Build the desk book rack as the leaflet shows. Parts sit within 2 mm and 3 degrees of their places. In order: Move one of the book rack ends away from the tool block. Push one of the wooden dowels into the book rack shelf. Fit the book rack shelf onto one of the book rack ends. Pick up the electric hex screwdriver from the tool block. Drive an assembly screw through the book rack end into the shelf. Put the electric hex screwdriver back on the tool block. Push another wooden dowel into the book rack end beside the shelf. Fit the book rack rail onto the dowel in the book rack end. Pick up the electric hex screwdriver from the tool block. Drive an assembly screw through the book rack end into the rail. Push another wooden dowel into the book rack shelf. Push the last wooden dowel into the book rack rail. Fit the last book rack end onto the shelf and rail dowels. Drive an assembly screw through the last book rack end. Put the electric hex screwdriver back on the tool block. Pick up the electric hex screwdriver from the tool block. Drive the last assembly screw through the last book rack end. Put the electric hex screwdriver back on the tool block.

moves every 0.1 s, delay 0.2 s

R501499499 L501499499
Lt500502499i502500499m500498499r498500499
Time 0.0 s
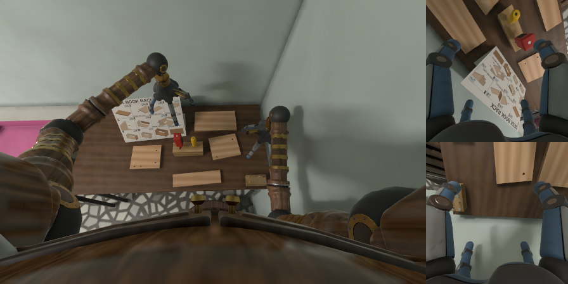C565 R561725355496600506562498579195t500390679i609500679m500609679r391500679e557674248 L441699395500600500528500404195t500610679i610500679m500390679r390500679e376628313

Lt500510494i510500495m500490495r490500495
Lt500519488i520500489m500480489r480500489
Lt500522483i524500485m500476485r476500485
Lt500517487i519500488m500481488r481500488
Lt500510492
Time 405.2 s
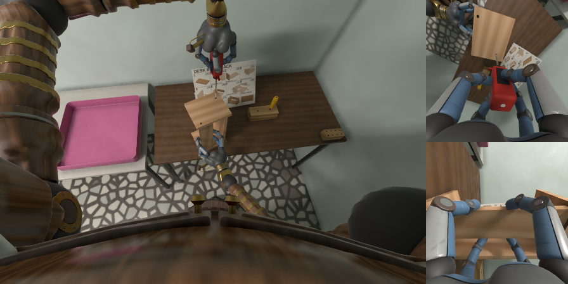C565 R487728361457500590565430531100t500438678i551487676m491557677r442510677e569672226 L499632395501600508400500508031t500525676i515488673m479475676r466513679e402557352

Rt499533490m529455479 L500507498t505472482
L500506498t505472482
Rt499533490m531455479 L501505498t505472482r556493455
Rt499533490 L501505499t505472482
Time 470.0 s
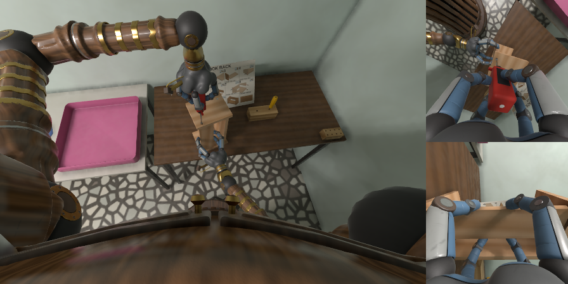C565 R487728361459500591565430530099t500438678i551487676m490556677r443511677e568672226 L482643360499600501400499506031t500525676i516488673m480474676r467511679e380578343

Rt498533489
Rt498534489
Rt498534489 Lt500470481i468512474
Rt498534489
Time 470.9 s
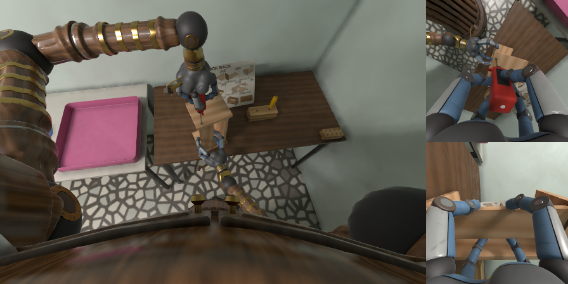C565 R487728361459500591565430530099t500438678i551487676m490556677r443511677e568672225 L482643360499600501400499506030t500524676i515487672m479475675r466512679e380577342

Rt498534489 L502507492501503499500
Rt498534489 L502507491501503499500
Rt498534489 L502507491501503500500
Rt498534489 L502507491501503500500
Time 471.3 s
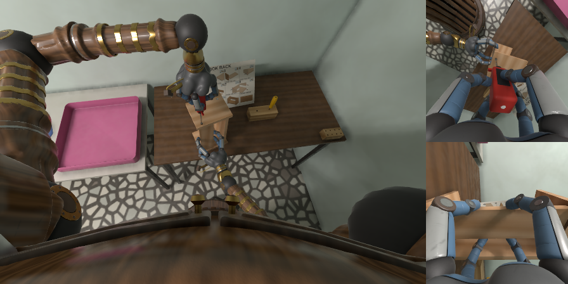C565 R487728361459500591565430530099t500438678i551487676m490556677r443511677e568672225 L482643359499600505400499506029t500524676i514486672m478475675r466512679e380577342

Rt498534489 L502508492501503499500
Rt498534489 L501507494
Rt498534489
Rt498534489 L501507497
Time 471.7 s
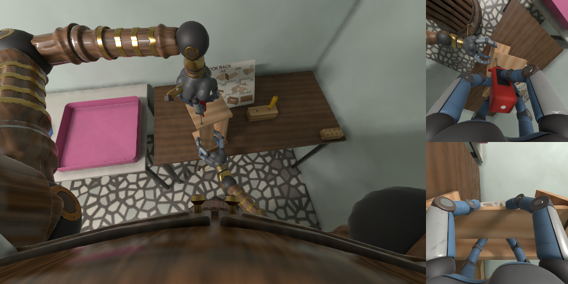C565 R487728361459500591565430530099t500438678i551487676m490556677r443510677e568672225 L482644357498600510400498506029t500524675i514486672m477475675r466512679e380577342

Rt498534489
Rt498534489 L501508497
Rt498534489
Rt498534489 L501507497
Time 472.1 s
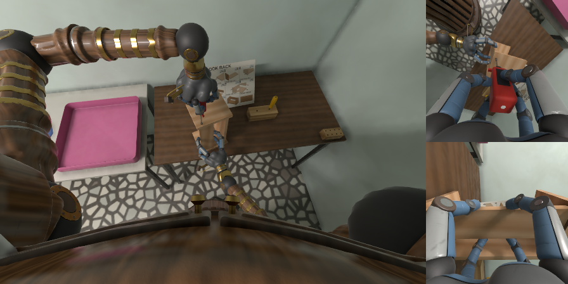C565 R487728361459500591565430530099t500438678i551487676m490556677r443510677e568672225 L482644357498600510400498506029t500524675i513486672m477475675r466512679e380577342

Rt498534489
Rt498534489
Rt498534489
Rt498534489 L502507497498503499500
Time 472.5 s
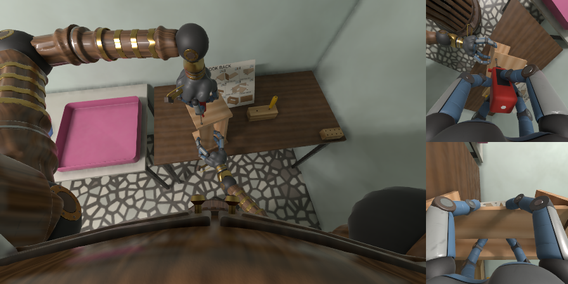C565 R487728361459500591565430530099t500438678i551487676m490556677r443511677e568672225 L482644357498600510400498506029t500524675i513486672m476475675r466513679e380577342

Rt498534489
Rt498534489
Rt498534489 L501507497
Rt498534489
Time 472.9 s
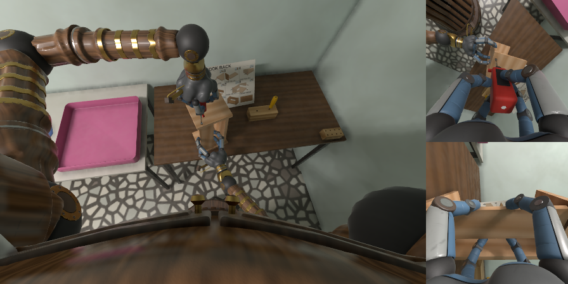C565 R487728361459500591565430530099t500438678i551487676m490556677r443510677e568672225 L482644357498599510400498505029t500523675i513485671m476475675r466513679e381578343

Rt498534489
Rt498534489
Rt498534489
Rt498534489
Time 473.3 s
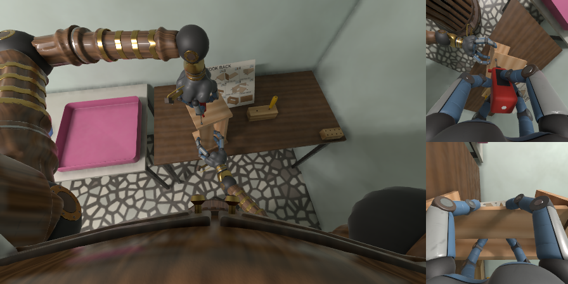C565 R487728361459500591565430530099t500438678i551487676m490556677r443510677e568672225 L482645357498599510400498505028t500523675i512485671m475475675r466513679e380578342

Rt498534489
Rt498534489
Rt498534489 Li472516476
Rt498534489
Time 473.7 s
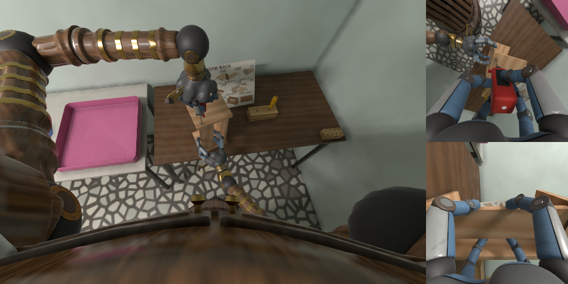C565 R487728361459500591565430530099t500438678i551487676m490556677r443510677e568672225 L482645356498599510400497505028t500523675i511485671m474475675r466514679e380578342

Rt498534489
Rt498534489
Rt498534489
Rt498534489
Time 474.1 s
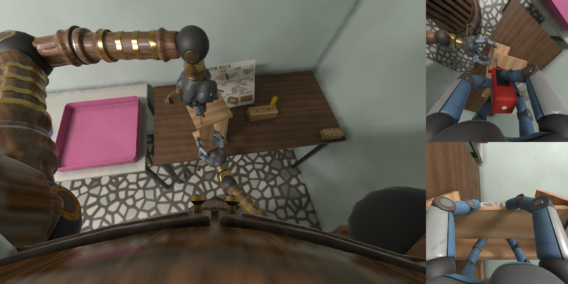C565 R487728361459500591565430530099t500438678i551487676m490556677r443510677e568672225 L482645356498599510400497505028t500523675i511485671m474476675r466514679e380578342

Rt498534489
Rt498534489
Rt498534489
Rt498534489 Li473517477m528545468r555484463
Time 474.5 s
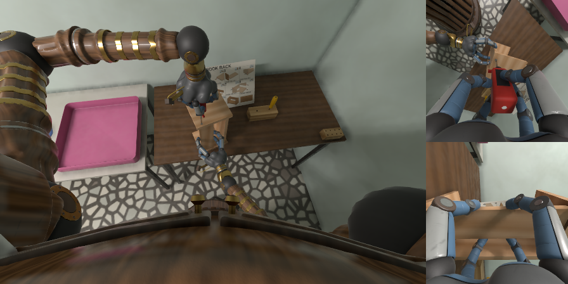C565 R487728361459500591565430530099t500438678i551487676m490556677r443510677e568672225 L482645356498600510400497505028t500523675i511485671m474476675r466514679e380578342

Rt498534489
Rt498534489
Rt498534489
Rt498534489
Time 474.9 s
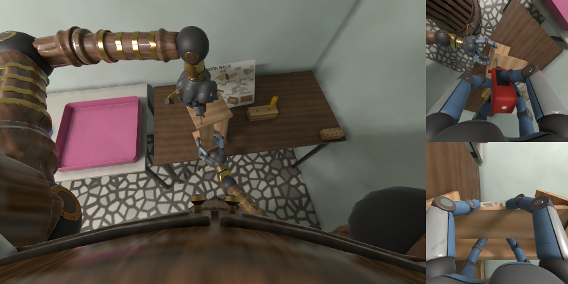C565 R487728361459500591565430530099t500438678i551487676m490556677r443510677e568672225 L482646356498600510400498505028t500523675i511485671m474476675r466514679e380578342

Rt498534489 L502503498
Rt498534489 L502504498
Rt498534489 L502505498497504499500
Rt498534489 L502506499
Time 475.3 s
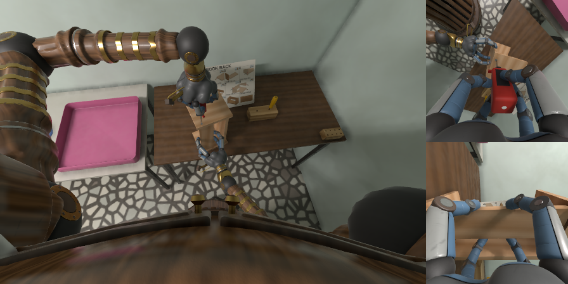C565 R487728361459500591566430529099t500438678i551487676m490556677r443510677e568672225 L482646356498600510400498504028t500523675i511485671m474476675r466514679e380578342

Rt498534489 L502506499i475519479m531545467r555482463
Rt498534489 L502506499497505499500i474516477m528545467r555485463
Rt498534489 L502507498
Rt498534489
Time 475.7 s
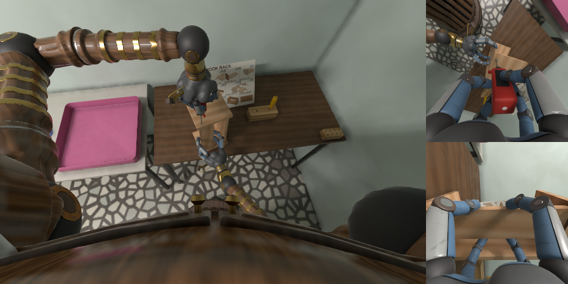C565 R487728361460500592566430529099t500438678i551487676m490556677r443510677e568672225 L482646357498600508400498503027t500522675i510484670m472476675r466515678e381579342

Rt498534489
Rt498534489
Rt498534489
Rt498534489
Rt498534489
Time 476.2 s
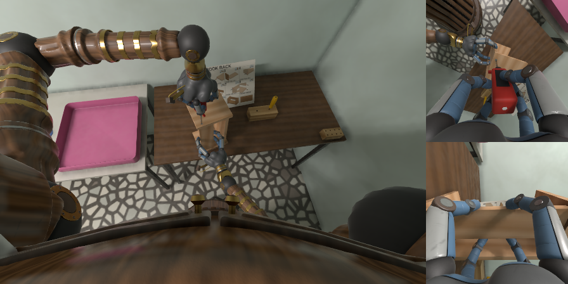C565 R487728361460500592566430529099t500438678i551487676m490556677r443511677e568672225 L482646357498600508400497503026t500522675i510483670m472476675r466515678e381579343

Rt498534489
Rt498534489
Rt498534489
Rt498534489
Rt498534489
Rt498534489
Rt498534489 L502506497498504499500
Rt498534489 L502506497498501499500
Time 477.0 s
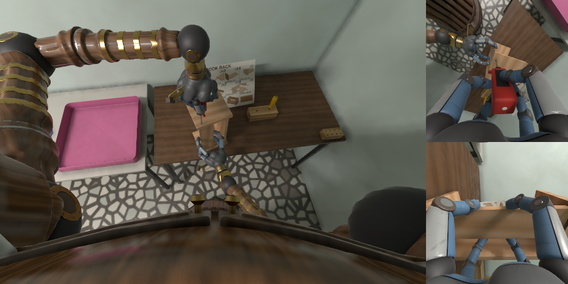C565 R487728361460500592566430529099t500438678i551487676m490556677r443511677e568672225 L482646357498600508400497503026t500522675i510483670m472476675r466515678e381579343

Rt498534489 L502506497497499498500
Rt498534489 L502506497497499498500
Rt498534489 L502506497498500499500
Rt498534489 L502507497498501499500
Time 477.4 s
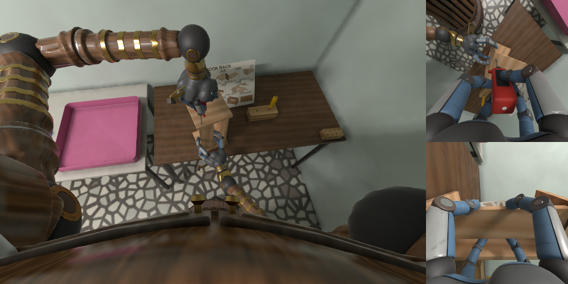C565 R487728361460500591566430529099t500438678i551487676m490556677r443511677e568672225 L483646357498600508400498498027t500522675i510484670m472476675r465515679e381579342

Rt498534489
Rt498534489
Rt498534489
Rt498534489 L502506498498500499500
Rt498534489 L502506498498499499500
Rt498534489
